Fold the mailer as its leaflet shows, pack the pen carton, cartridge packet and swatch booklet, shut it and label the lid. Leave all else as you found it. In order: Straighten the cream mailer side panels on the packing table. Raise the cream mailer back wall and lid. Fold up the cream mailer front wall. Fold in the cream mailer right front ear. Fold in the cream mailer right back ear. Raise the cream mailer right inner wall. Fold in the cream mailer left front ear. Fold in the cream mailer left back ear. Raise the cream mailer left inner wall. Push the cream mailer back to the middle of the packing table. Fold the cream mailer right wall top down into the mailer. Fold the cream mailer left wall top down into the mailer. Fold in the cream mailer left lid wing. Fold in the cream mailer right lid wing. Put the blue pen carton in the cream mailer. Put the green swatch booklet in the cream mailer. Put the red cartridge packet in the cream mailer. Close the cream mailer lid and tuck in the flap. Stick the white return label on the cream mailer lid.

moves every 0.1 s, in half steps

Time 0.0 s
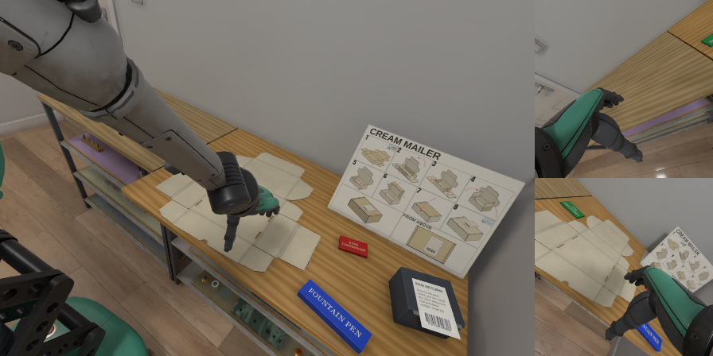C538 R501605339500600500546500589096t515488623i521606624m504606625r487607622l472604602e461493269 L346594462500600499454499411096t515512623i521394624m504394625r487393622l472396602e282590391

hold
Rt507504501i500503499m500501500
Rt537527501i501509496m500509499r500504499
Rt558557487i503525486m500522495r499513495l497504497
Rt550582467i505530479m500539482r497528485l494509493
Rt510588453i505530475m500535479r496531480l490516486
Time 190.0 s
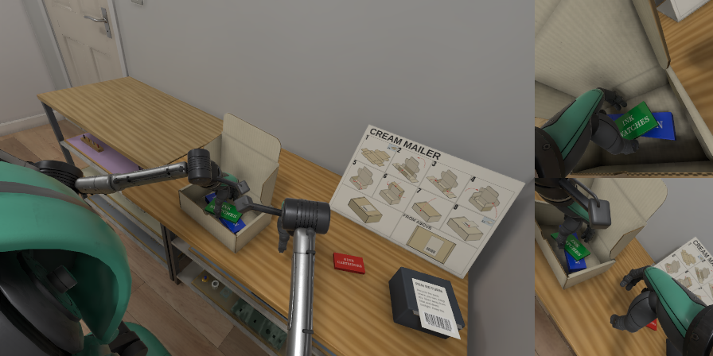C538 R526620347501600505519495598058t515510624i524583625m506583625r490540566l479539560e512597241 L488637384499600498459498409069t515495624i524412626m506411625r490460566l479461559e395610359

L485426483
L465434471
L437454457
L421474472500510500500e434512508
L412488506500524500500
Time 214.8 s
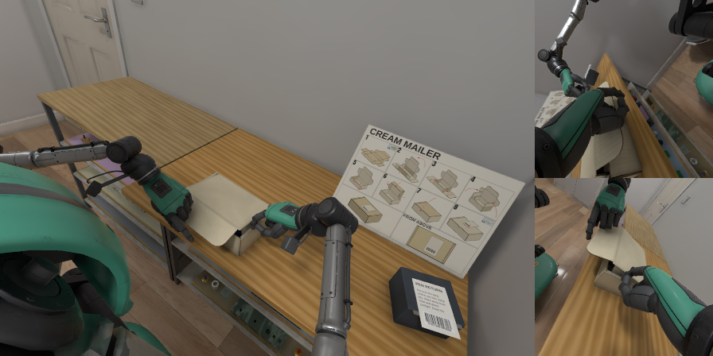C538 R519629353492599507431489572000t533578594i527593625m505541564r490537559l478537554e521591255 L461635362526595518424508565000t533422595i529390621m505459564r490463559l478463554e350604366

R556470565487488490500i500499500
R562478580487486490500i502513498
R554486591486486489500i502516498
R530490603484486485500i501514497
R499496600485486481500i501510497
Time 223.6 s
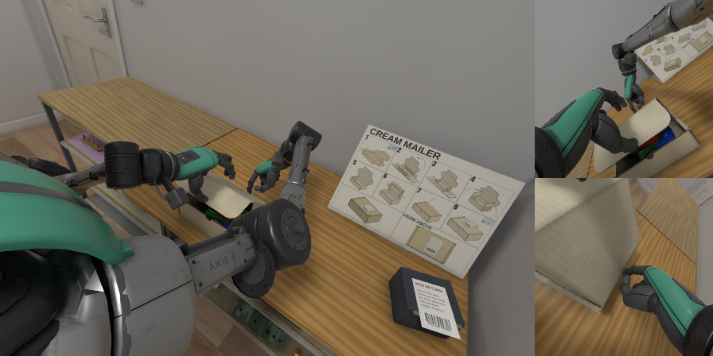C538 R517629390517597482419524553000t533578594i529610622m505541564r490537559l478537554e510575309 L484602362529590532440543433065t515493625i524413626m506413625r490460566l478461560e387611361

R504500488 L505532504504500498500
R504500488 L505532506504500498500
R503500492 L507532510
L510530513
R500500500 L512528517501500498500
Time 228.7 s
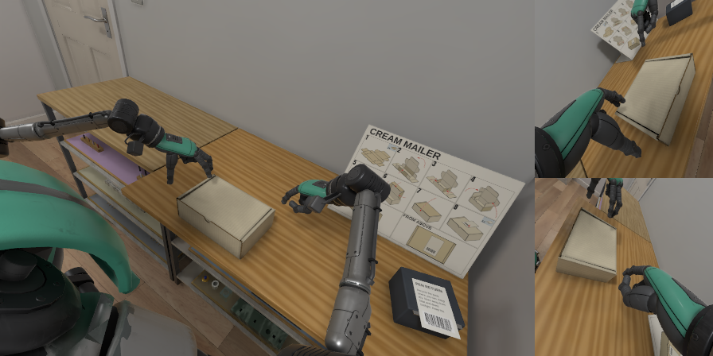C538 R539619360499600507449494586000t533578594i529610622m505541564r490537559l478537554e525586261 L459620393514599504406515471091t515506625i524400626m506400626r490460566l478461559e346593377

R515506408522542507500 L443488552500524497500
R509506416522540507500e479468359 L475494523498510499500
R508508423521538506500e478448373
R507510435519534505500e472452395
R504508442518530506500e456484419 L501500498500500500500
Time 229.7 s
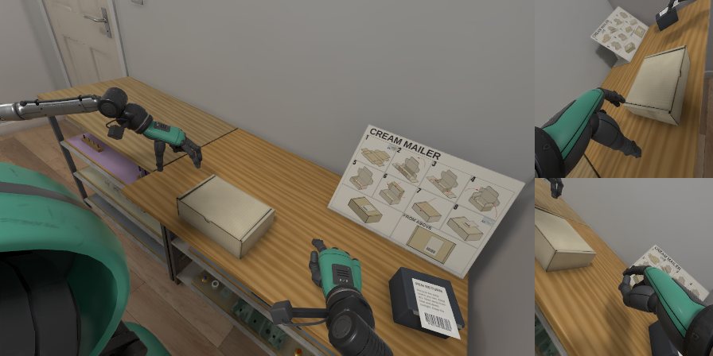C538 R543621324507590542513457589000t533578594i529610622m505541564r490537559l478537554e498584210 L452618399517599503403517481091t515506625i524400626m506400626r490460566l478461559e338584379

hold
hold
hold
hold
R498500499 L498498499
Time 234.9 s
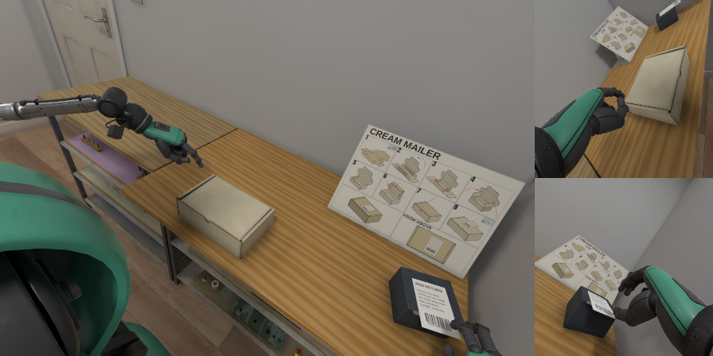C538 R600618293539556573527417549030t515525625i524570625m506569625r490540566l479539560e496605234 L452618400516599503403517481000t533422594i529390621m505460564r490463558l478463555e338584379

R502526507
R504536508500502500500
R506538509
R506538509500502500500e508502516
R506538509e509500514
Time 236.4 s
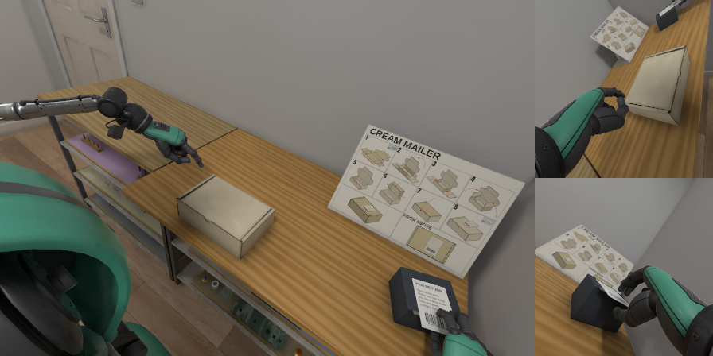C538 R606631304541556572527417549030t515524624i524569625m506569625r490540566l479539560e503605246 L452618400516599503403517481000t533422594i529390621m505460564r490463558l478463555e338584379

hold
Ri500495500m500495500
Rt500504500i500495500m500495500
Rt500504500i500495500m500495500
Rt500504500i500495500m500495500
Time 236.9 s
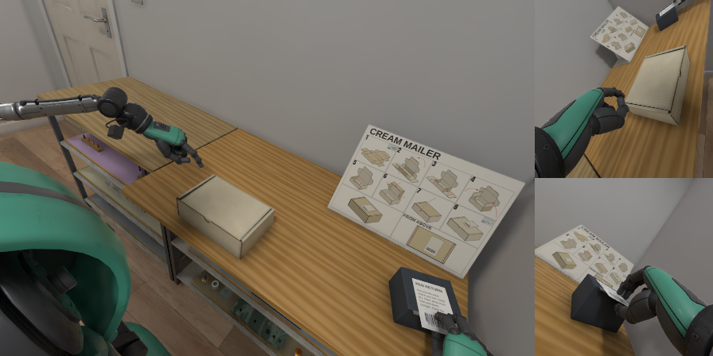C538 R606631304541556572527417549014t515531624i524561626m506560625r490540566l479539560e503605246 L452618400516599503403517481000t533422594i529390621m505460564r490463558l478463555e338584379

Rt500504500i500495500m500495500
Rt500504500i500495500m500495500
Rt500504500i500494500m500495500
Rt500504500i500494500m500495500
Rt499505500i500495500m500495500
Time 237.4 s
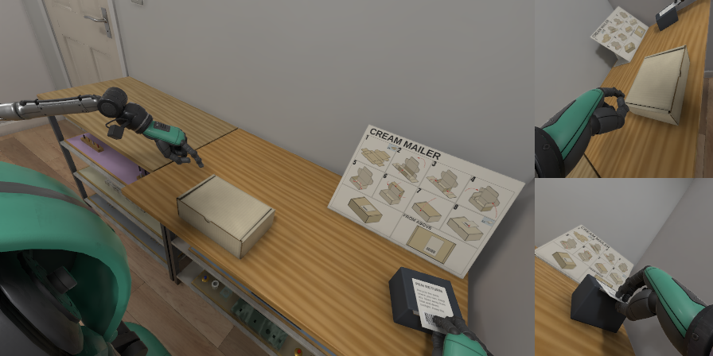C538 R606631304541556572527417549003t515536625i524554626m506554626r490540566l479539560e503605246 L452618400516599503403517481000t533422594i529390621m505460564r490463558l478463555e338584379

Rt500503499i499498499m500498499
Rt500507497i499497498m500497497r500500498l500500499
Rt501511496i498495497m500495496r500500497l501500497
Rm500494496
R500502500i499494498r500500497l501501497
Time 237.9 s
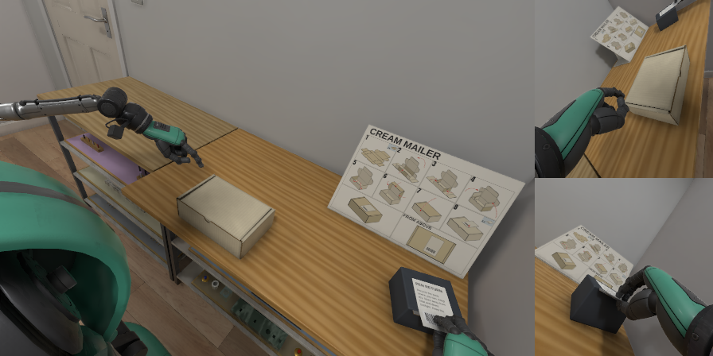C538 R606631304541556572527417549000t515540623i523554625m507554625r490540563l479539557e503605246 L452618400517599503403517481000t533422594i529390621m505460564r490463558l478463555e338584379

Rt501507498m499493497r500500497l501501497
hold
Rr500500497l500500498
R500496497l500500498
R498484493
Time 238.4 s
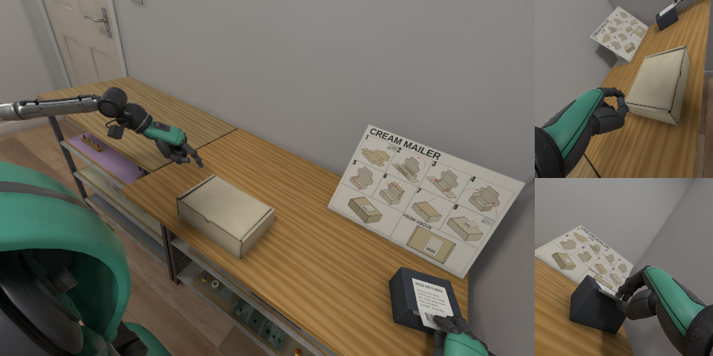C538 R606630304541556572527417549000t515540624i524553625m506553625r490540559l479540554e503605246 L452618400516599503403517481000t533422594i529390621m505460564r490463558l478463555e338584379

R496472489r500501498l500501498
R492460484t501508497i498494498m500494497
R491454483
R488448486m500496498r499501499l500501499
R487444488e486494462
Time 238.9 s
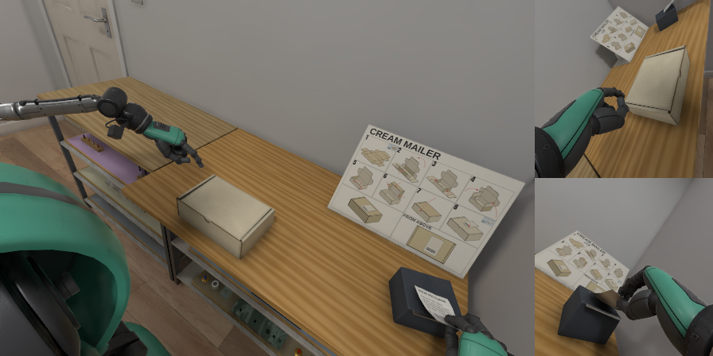C538 R604620300541556572527417549000t515540623i523551625m506551624r490541557l479541552e500605239 L452618399517599503403517481000t533422594i529390621m505460564r490463558l478463555e338584379

R485442486e487490460
R484442485r500501499e489490464
R484442485e490490467
R488458489e494492475
R495480496
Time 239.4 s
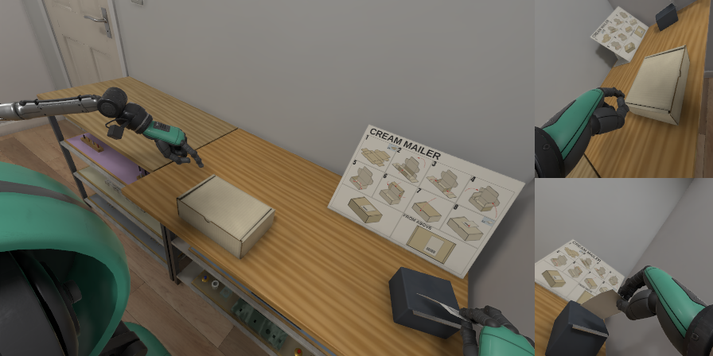C538 R600605297541556572527417549000t515540623i523551625m506551624r490542556l478542551e497603230 L452618399516599503403517481000t533422594i529390621m505460564r490463558l478463555e338584379

hold
hold
hold
hold
R463500525502502501500
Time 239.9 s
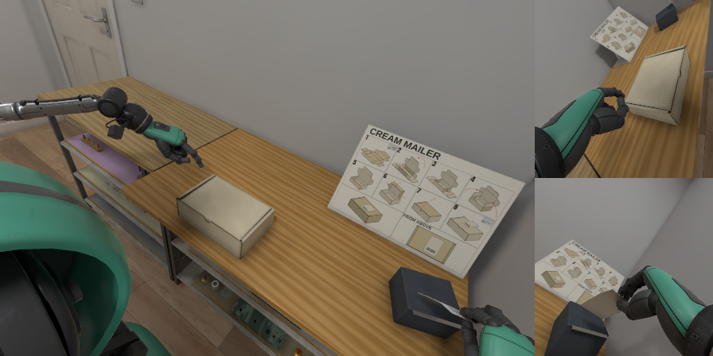C538 R600605297541556572528417549000t515540623i523551625m506551624r490542556l478542551e497603229 L452618400516599503403517481000t533422594i529390621m505460564r490463558l478463555e338584379

R423500552502506501500
R407498563500508500500e429520478
R407496563500508500500e437510474
R408500561500506500500e447504474
R412500559501506498500e458494473
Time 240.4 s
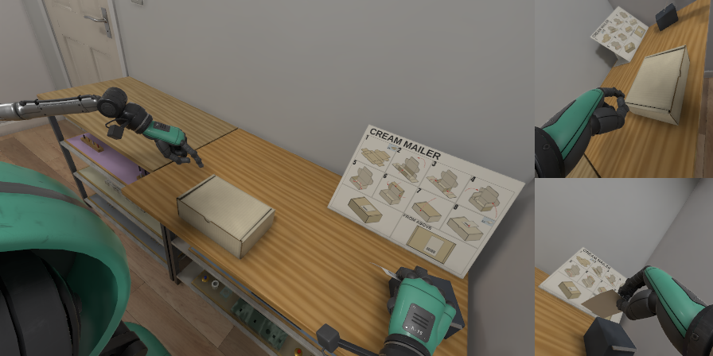C538 R578604312546556569531417547000t515540623i523551625m506551624r490542556l478542551e480607224 L451618400516599503403517481000t533422594i529390621m505460564r490463558l478463555e338584379

R427500550502506501500e476484469
R441500541502504501500e498474463
R448498536500504500500e540440440
R439496544501504498500e584400429
R422500553500506500500e590408455
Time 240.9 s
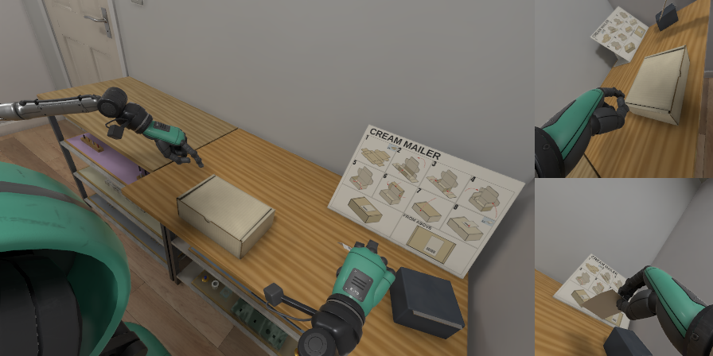C538 R558604326550555567533417544000t515540623i523551625m506551624r490542556l478542551e486592209 L452618399516599503403517481000t533422594i529390621m505460564r490463558l478463555e338584379

R412502559500508500500e564456496
R412504559497508500500e540498520
R412498559497508500500e521526536
R412498559500508500500e504548548
R411498561500508500500e486564558
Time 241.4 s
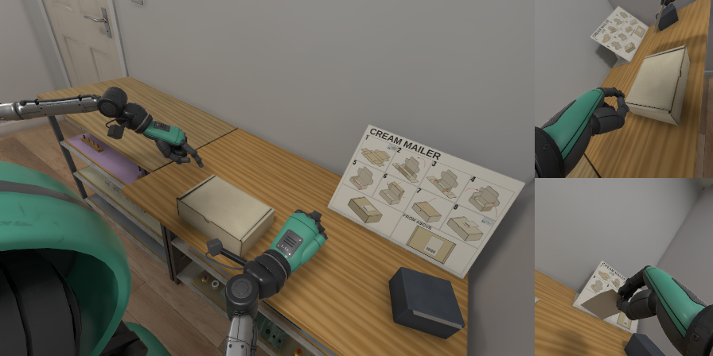C538 R536604341554556563536417542000t515540623i523551625m506551624r490542556l478542551e496593215 L452618400516599503403517481000t533422594i529390621m505460564r490463558l478463555e338584379

R411498561500508500500
R410498562500506500500
R409500564500506500500
R410502562500504500500
R413506562500504500500
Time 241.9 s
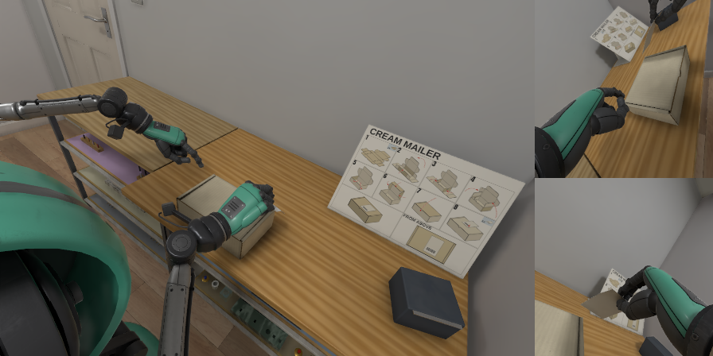C538 R512604357559556558539417540000t515540623i523551625m506551624r490542556l478542551e484611235 L452618400516599503403517481000t533422594i529390621m505460564r490463558l478463555e338584379

R418514561 L518504499500512497500
R421522561 L544510498499532494500
R431530551502500501500m500497499r500501499 L565514497499544494500
R445534533503500500500 L571514496499546492500
R459534511504498498500 L573516493499544492500
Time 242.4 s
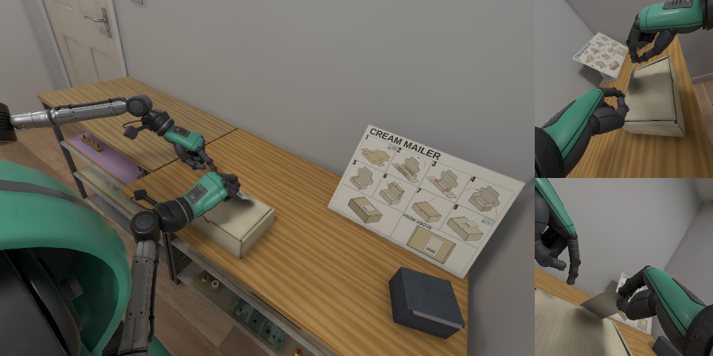C538 R491611372560555558540416538000t515540623i523551625m506551625r490543556l478542551e471618251 L466621399521598495403522512000t533422594i529390621m505460564r490463558l478463555e351590382

R470532490502498497500 L572518487499542492500
R480534480504500495500 L567520481500532493500
R485536481505500496500 L555526474501518496500
R488536486505500496500 L541530473
R488538489504500495500 L528532476
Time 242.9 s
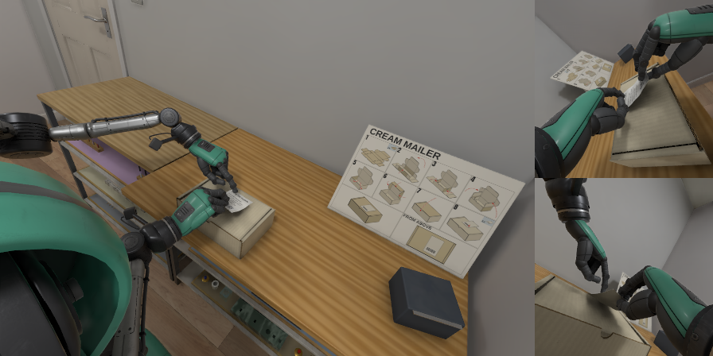C538 R486621368562550560536413535000t515540623i523551625m506551625r490543556l478542551e471618248 L481628392523597491409525532000t533422594i529390621m505460564r490463558l478463555e369595383

R493528492504500495500 L518534483
R497512498 L509536492
L501534498
L496526502
R500500500 L492526504
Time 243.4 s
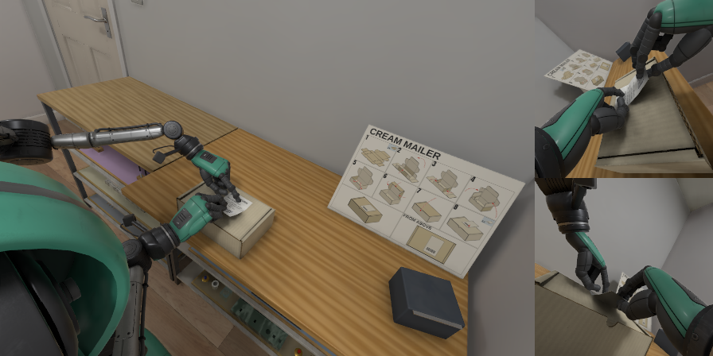C538 R485623367563548561535412533000t515540623i523551625m506552625r490543556l478542551e471617248 L483635391525596490409527531000t533422594i530386620m505460564r490463558l478463555e371598380

L491530506
R500500500 L492528504
Rt501509497i500497499m499495498 Li498510504
Li497513506
Lt500501501i497514506
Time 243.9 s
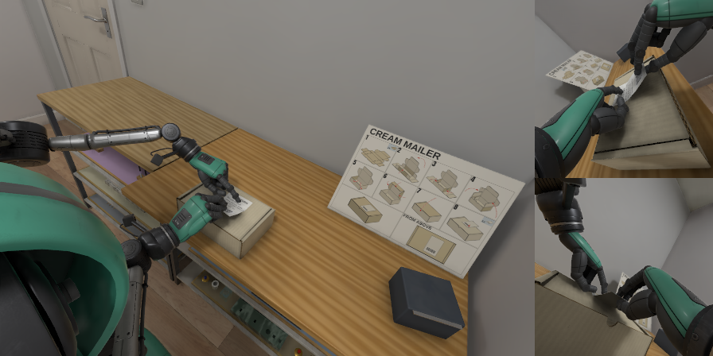C538 R485623367563548561535412533000t515539623i524550625m506552625r490543556l478542551e471617248 L482637392527596489410529531000t533421594i530381617m505460564r490463558l478463555e369599379

Li497516507
Rt500504499i500499499m500498499 Li497517507
R502498501t500499500i500501500m501500500 Li497518507
R502496501m500501500 Li497519507
Rt500498500i500502500m500502500 Li497520508
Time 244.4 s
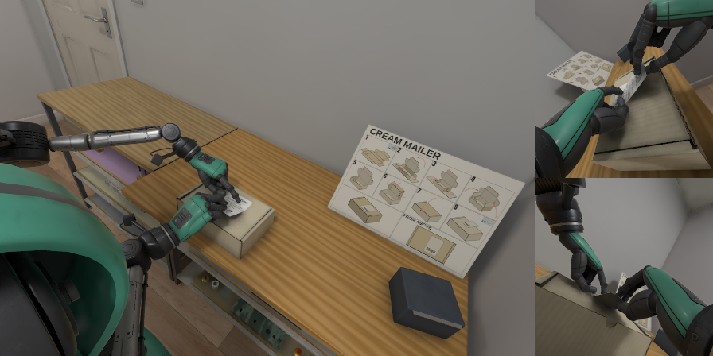C538 R485623367563548561535412533000t515538624i524551625m506552625r490543556l478542551e471617248 L482637391528596489410530531000t533422594i530382618m505460564r490463558l478463555e369599379

R500498500t500498500i500503500m499503500 Li496521508
R500496500t500497500i500504500m500504500 Li496522508
R498496496t500493500i500509501m500508500r500499502l501498502 Li496521507
R494498491t500493500i500508501r500498506l500498505 L496522502i496522507
R490498487t499494499i500506500r500499504l500499504 Li496523507
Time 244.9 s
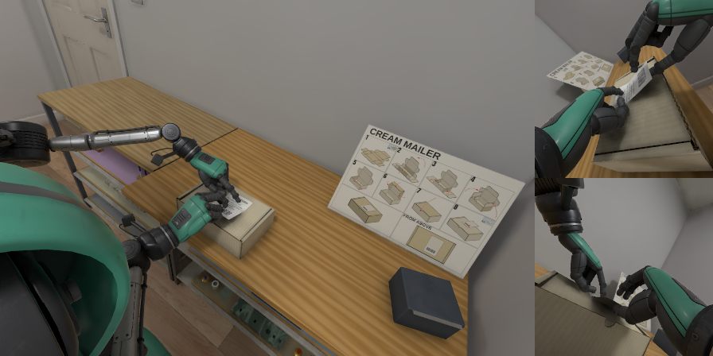C538 R485623367563548561535412533016t516529625i524560625m506560625r490542558l479540553e471617247 L482637391528595489410530531000t533422595i530384618m505460564r490463558l478463555e369599379

R486498482t498497499m500502500r500499507l500499503 Li496522507
R481498473l500500502 L495522504504500511500i495523507
R475498463t497501499r500499505e502494471 Li493523507
R476498469r500500502l501500502 Li492524507
R485496481t496503499 Li491525507
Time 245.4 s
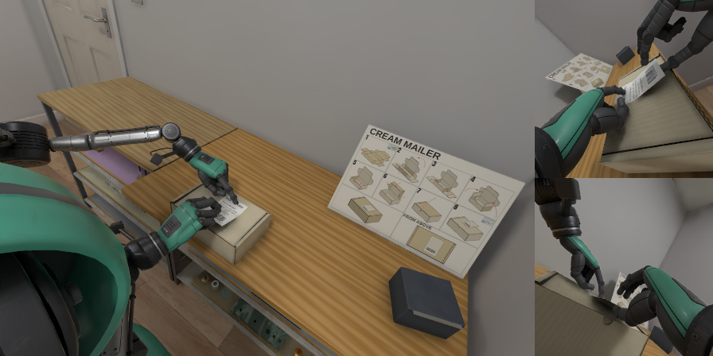C538 R481623361563548561534412533021t517525625i524562625m506562625r490540566l478539557e471616243 L482636391528595488411531533000t533422595i536386619m505460564r490463558l478463555e369599379

Rt496503499l500500502 Li489525507
Rt495504499l500500502
Rt497503499 Li489526507
R502502501499500502500t501503500 Li489526507
R505502504499498502500t502502501 Li489527507
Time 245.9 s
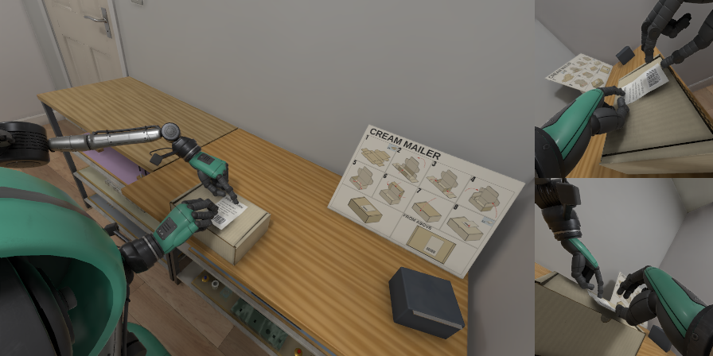C538 R480622359563548561535412533017t513530624i524562625m506562625r490540566l479539559e471616241 L482636390528595488411531533000t533422595i533387620m505460564r490463558l478463555e370599379

R504502491495486504500 Li489528507
R505502471488470506500 Li488528507
R525500461484462508500 Li491529506
R548496466484460511500 Li491530506
R565498494484458511500
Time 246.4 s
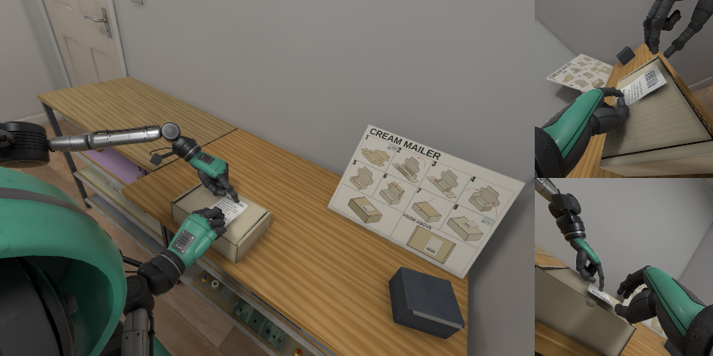C538 R485622352539559571527419552016t514531625i524562625m506562625r490540566l479539559e487606227 L482636390529595488411531533000t533422595i527389621m505460564r490463558l478463555e370599379

R571500522484460508500
R562508534488466506500 Li493529506
R549520535491474506500 L494528511i493530506
R530530523494486505500 L492522501i494530506
R512536511 L489516492
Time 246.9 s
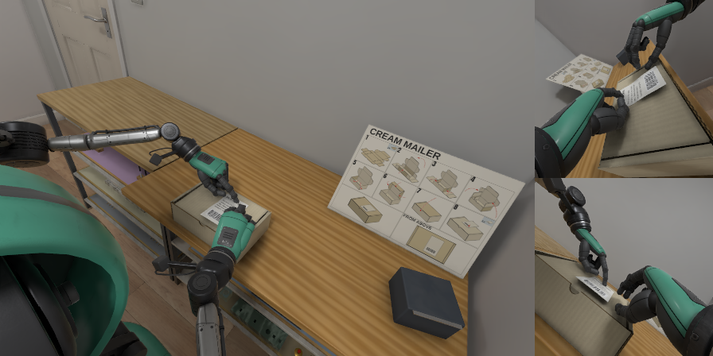C538 R497626358518567572517425564013t515534624i524562625m506562625r490540566l479539559e505596227 L482635389528595489410531532000t533422595i525391622m505460564r490463558l478463555e369599379

R502528504 L485510483
R500518503498500499500 L481506478
Rt500489502 L472510464i501526504
Rt500487503 L462516448i502524503
Rt500485503 L453518439i504515502
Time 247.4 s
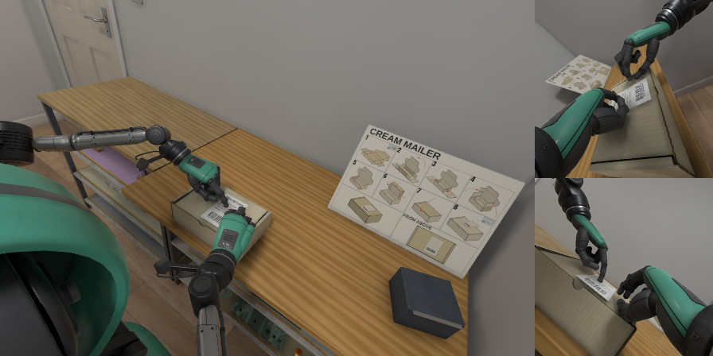C538 R497628358518567572516426565007t515540621i524562625m506562625r490540566l479539559e504596227 L476633380528596490409529530000t533422595i520403625m505460564r490463558l478463555e362599378

Rt500483504 L451522435i505512501
Rt500481504 L470522437i505510501
R500512503t500480504 L495520441i505509501
Rt500479504 L521518473i505509501
Rt500478505 L539518512i503507501
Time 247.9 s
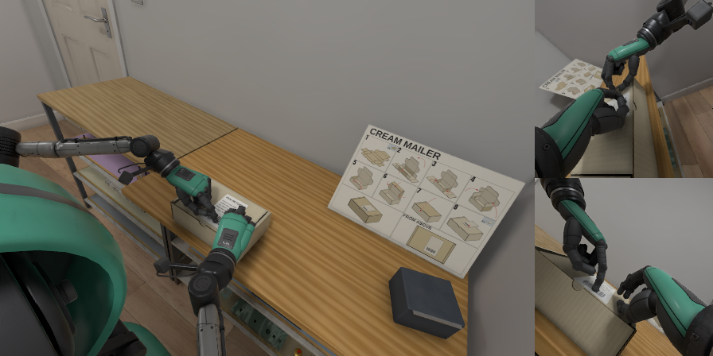C538 R497628359518566572516425565009t515538622i524562625m506562625r490540566l479539559e504596227 L473633368527596490409529531000t533422595i526405625m505460564r490463558l478463555e356600375

Rt500476505 L546518542i503501501
Rt500475504 L546518558i501499500
Rt500474504 L546516565i500499500
Rt500472504 L542512567i499502500
Rt500471504 L516510565i497504501
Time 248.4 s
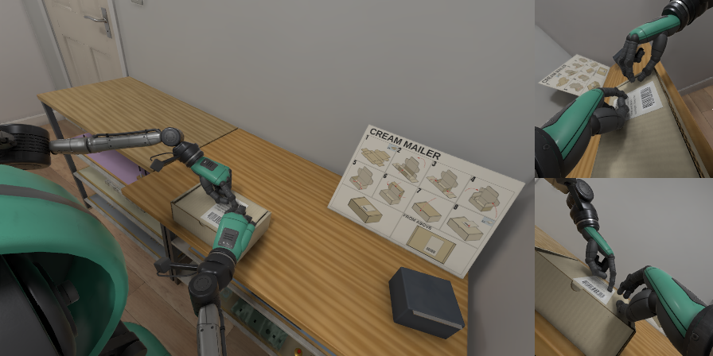C538 R497627359519566573516425564010t516537623i524562625m506562625r490540566l479539559e504596227 L485634383526596489410528532000t533422595i534396623m505460564r490463558l478463555e371600378

Rt500470503 L486510562i496503501
Rt500469503 L458508551i495503502
Rt499468503 L442508536i495504502
Rt499467503 L443508502i495504502
Rt499466502 L451508465i495506502
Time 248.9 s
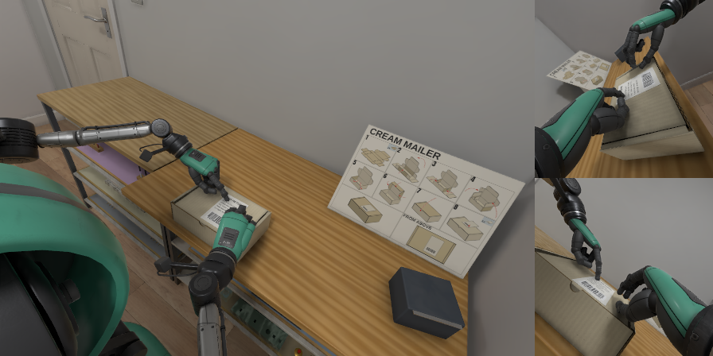C538 R497627359518566573516425564011t516536623i524562625m506562625r490540566l479539559e504596227 L475635391525596490409527532000t533422595i528390622m505460564r490463558l478463555e363597380

Rt499466502 L454508445e442490491
Rt499465502 L456508439
Rt499465502 L456510439i500505502
Rt499464502 L458510440
L471508458i503505501
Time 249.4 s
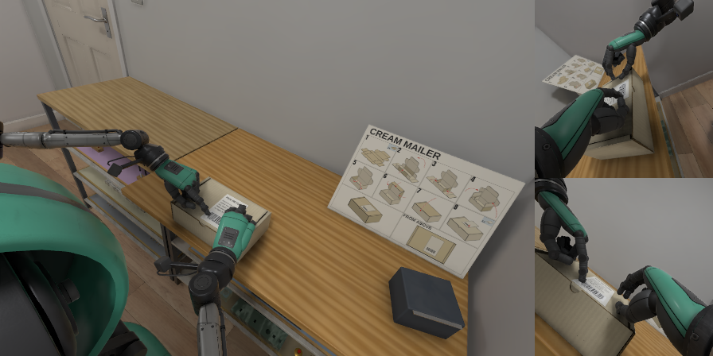C538 R497627359518566573516425564012t516535623i524562625m506562625r490540566l479539559e504596227 L463635374525596491409527531000t533422595i524390622m505460564r490463558l478463555e348595376

L489506482i504505502
Rt499463501 Li504505501
hold
R502500501500500500500 Li503505501
Rt498463502 Li503505502
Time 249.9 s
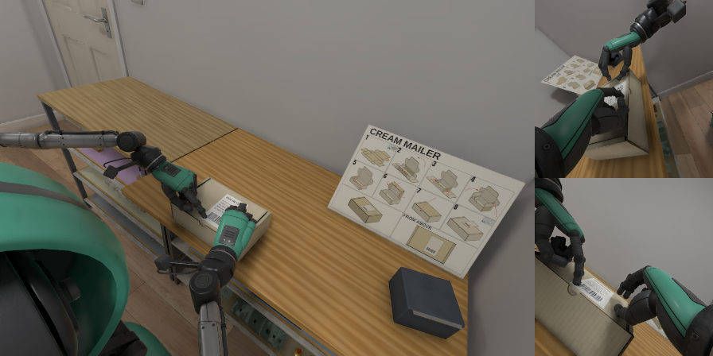C538 R497625359518565574516424563021t516526624i524562625m506562625r490540566l479539559e505596227 L462635373525596490409527531000t533422595i527390621m505460564r490463558l478463555e347595375

Li503505502
R500516497t498473500 Li503505502
Rt498474500
Rt498475500
Rt498477500
Rt498475500i500503500m500503500
Rt498469498i500509500m500509500 L497488500
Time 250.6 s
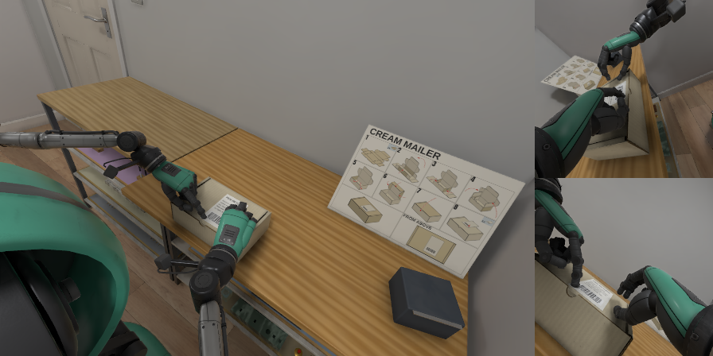C538 R497625359518565574516424563022t516526625i524563625m506564625r490540566l479539559e505596228 L462635373525596490409527531000t533422595i530391622m505460564r490463558l478463555e347595375

Rt498462497i500514500m500514500 L492458504
R500504497494502501500t498455495i500517500m500517500 L476444522i500501500
R498490493t500455495i500514500m500514500 L450454545i499496499
R504470488t499461494 L434466560i498496499
R516448482t500469494 L428472565i499497499
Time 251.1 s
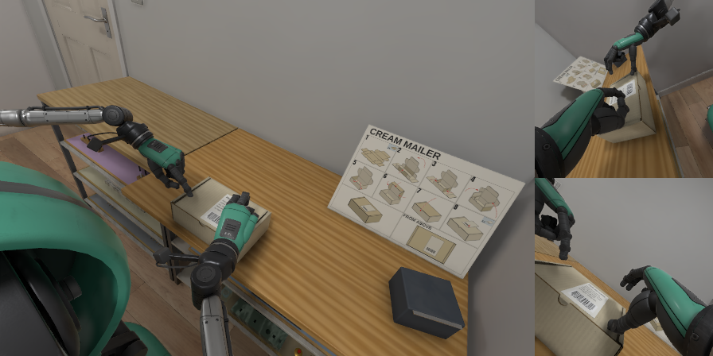C538 R498619358518567572517426565076t516493623i524583625m506584625r490540566l479539559e508593227 L450623384524597491409526531000t533422595i529391622m505460564r490463558l478463555e338585378

R529430479t503484495 L425474566
R537418475t500510502 L425476566
R529436479t499521504 L424476567
R512472491t498520504 L424476567500502500500
Rt499514501 L444482550
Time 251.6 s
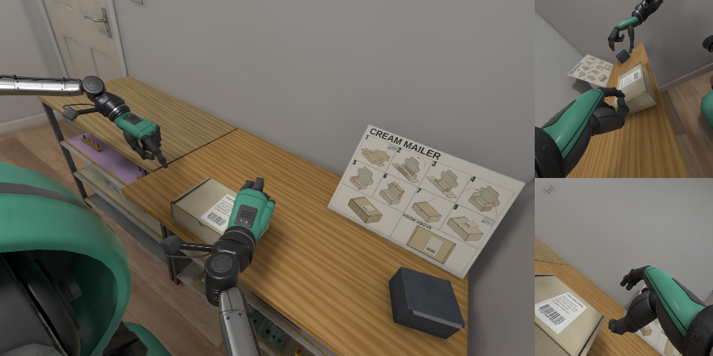C538 R504604354518567572517426565065t515504624i524584625m506584625r490540566l479539559e518576223 L430617402525597491409526532000t533422595i529391621m505460564r490463558l478463555e325568377

L476492522
Rt500504500
hold
hold
L500502500
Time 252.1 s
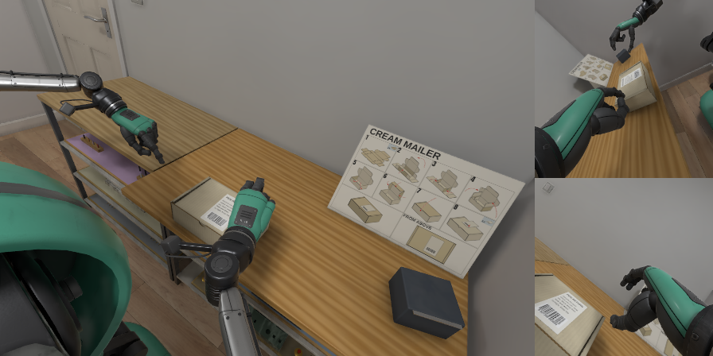C538 R504604354518567572517426565060t515509624i524584625m506584625r490540566l479539559e518577223 L429616403524597491409526532000t533422595i529390621m505460564r490463558l478463555e324566377

hold
Lt500508509i498500500m500501505r500500502
Lt496533527i496501502m500499526r500504514l501503506
Lt490561531i494503502m499470554r498488549l500501529
R500498500 Lt485571520i494504502m499447553r497450561l497475551
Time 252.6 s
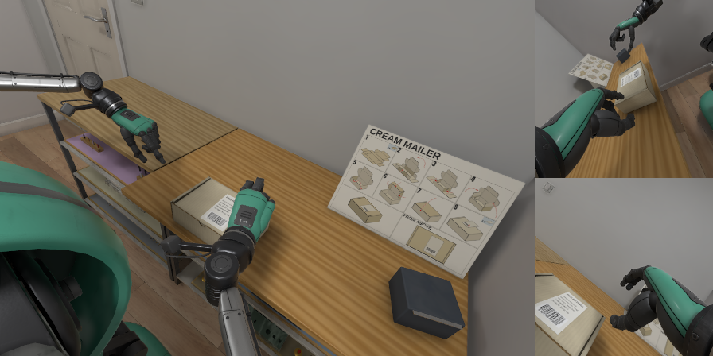C538 R504604354519567572517426565059t515510624i524584625m506584625r490540566l479539559e518577223 L429616403524597491409526532012t529451620i525390623m505459593r491467578l480467564e324566377

Lt487554505m499438532r497433546l492437542
Lt491534497m499459509r499447516l493434517
Lt496518496m500480500l498461498
Lr500488497l500486495
Lr500492498l501495498
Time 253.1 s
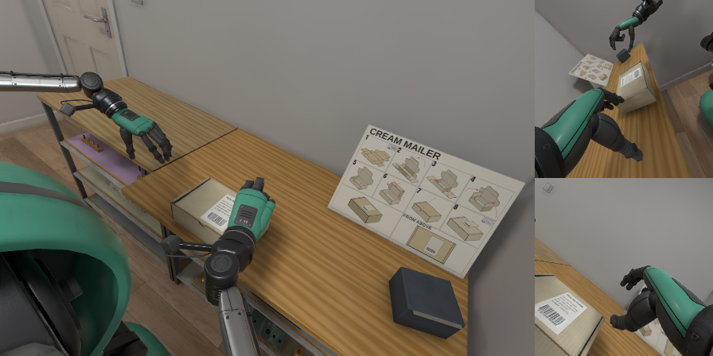C538 R504604354518567572517426565059t515510624i524584625m506584625r490540566l479539559e518577223 L429616403524597491409526532096t516512623i521398625m504395625r488397622l472399604e324566377

Ll500496498
Lm500499500l500497498
hold
hold
hold
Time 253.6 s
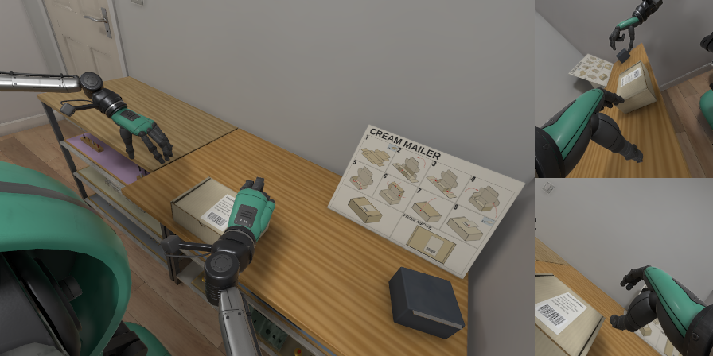C538 R504604354519567572517426565059t515510624i524584625m506584625r490540566l479539559e518577223 L429616403524597491409526532096t516513623i521398625m504394625r488393621l473398604e324566377

hold
hold
hold
hold
hold
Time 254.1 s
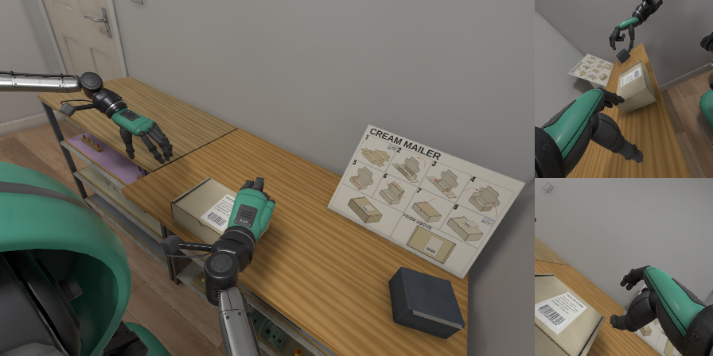C538 R504604354519567572517426565059t515510624i524584625m506584625r490540566l479539559e518577223 L429616403524597491409526532096t516513623i521398625m504394625r488393621l473398604e324566377

done
